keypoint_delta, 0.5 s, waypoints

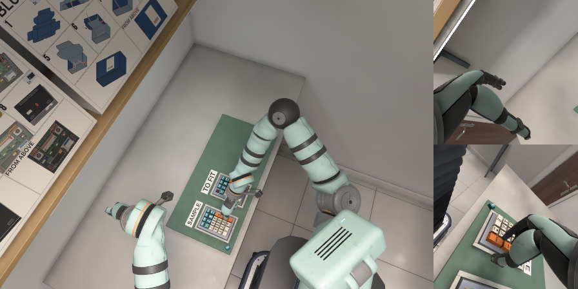R 20 1198 323, 5 100 6, -61 8 -78, 19, tips 13 18 105, 13 61 105, 5 37 63. L -244 811 204, 0 100 0, 92 0 -40, 81, tips 13 10 103, 18 -89 104, 3 -90 105. Base. Camera 2113, -2 89 46, 100 3 0

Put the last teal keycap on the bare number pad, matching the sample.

R495509411494503478487498497t500500500i500500500m500500500 L500500498499500501499500501 B500500500
